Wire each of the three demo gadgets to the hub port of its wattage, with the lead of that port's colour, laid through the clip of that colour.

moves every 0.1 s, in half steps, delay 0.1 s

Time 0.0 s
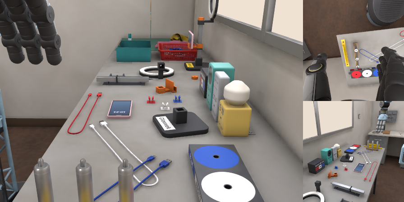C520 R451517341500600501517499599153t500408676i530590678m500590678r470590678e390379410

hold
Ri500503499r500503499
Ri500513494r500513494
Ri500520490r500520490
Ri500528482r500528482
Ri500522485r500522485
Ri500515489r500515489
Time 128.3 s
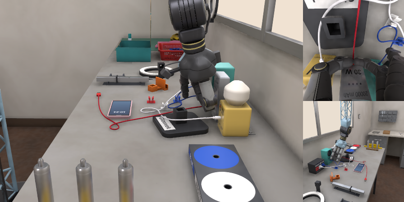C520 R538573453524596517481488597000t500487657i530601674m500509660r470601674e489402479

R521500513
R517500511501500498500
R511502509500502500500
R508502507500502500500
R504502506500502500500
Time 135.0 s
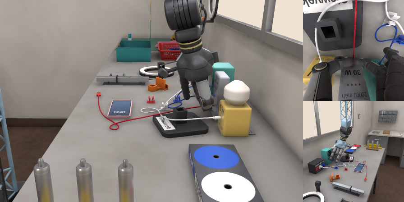C520 R537574454526596513488490599000t500488658i530595676m500509660r470597675e489401480

Rt500503498m500495497r500499500
Ri500501500r500501499
Rt500504498i500500499m500493496r500500499
R499500497i500499500r500499501
R499500497502500501500t500503498m500495497r500500501
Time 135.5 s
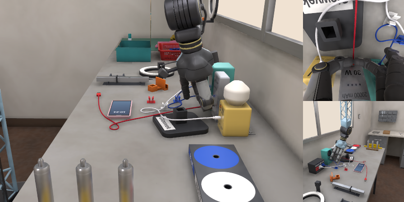C520 R537574454526596513488490599000t500488658i530597675m500509660r470597675e489401480

R500500496504500502500i500503499r500502499
Ri500504498r500503498
R501500498502500501500i500504498r500504498
hold
Ri500503499
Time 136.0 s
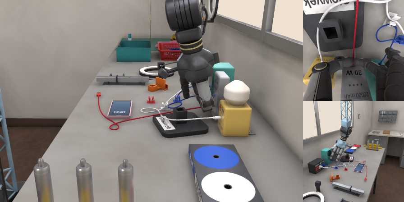C520 R537574453526595515488488598000t500488658i530600674m500509660r470600674e489401478

hold
hold
R500498500
hold
R502500501
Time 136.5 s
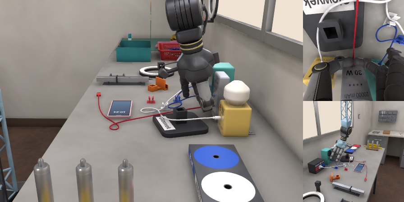C520 R537574453526595515488488598000t500488658i530603673m500509660r470602673e489401478

R504500502
hold
Ri500499500
R506500500t500504498i500497501m500494497r500497501
Rt500505497i500496502m500493496r500496502
Ri500495502m500492495r500495502
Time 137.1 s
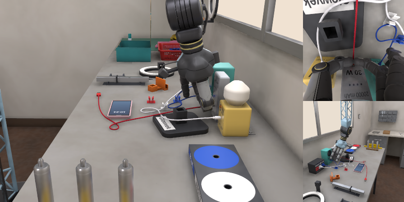C520 R537574453525596515488488599000t500488658i530601673m500510660r470601673e489402478

Rt500506497i500495502m500491495r500496502
R504500502501500498500
R504500502497500492500t500505497i500498501m500492495r500498501
R504500502493500486500t500504497m500493496
R502498501494500489500e500496511
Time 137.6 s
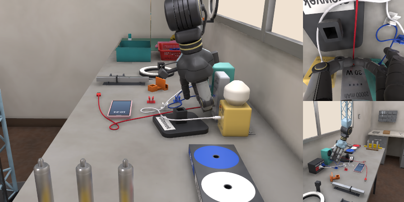C520 R537574453528595514488488599000t500488658i530595676m500510660r470596676e489401478

R500498500494500493500t500503498m500494497
R500500500
R499500502496500498500
Ri500501500r500501500
Ri500503499m500495497r500502499
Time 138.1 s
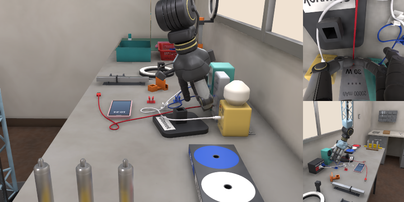C520 R537573453533594511487493599000t500488658i530595676m500510660r470595676e489401481

Ri500504498r500504498
hold
Rt500502499i500503498m500496498r500504498
R498500499i500505497r500505497
Ri500507496r500507496
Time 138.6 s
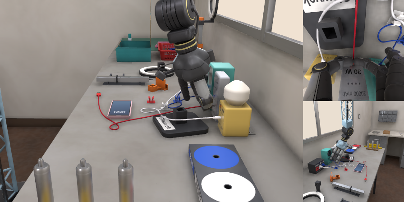C520 R537573453533594510487494599000t500488658i530599674m500510660r470599674e489401482

R498500499498500499500i500508496r500508496
R498500499499500497500i500507497r500507496
Ri500505498
R500500500
hold
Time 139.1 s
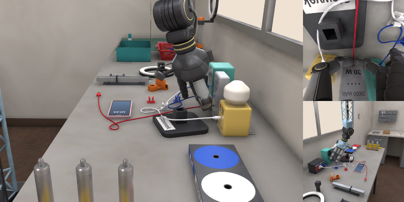C520 R537573453534593510487495599000t500488658i530609669m500510660r470608669e489401483

Ri500502498r500501499
hold
R500498500
Ri500499500
R502498501
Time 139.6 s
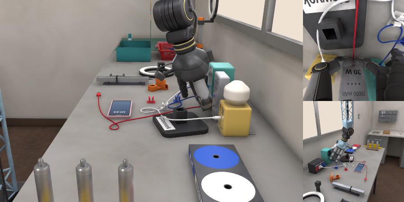C520 R537573453534593510487495599000t500488658i530611667m500510660r470610668e489401483

hold
R503500499
R504500500
hold
hold
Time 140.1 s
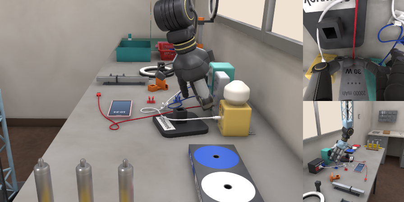C520 R537573453534594509487495599000t500488658i530610668m500510660r470610668e489401483

R504500502
Rr500500501
Ri500499501r500498501
Ri500497502m500495497r500496503
Rt500503499i500495503r500494503
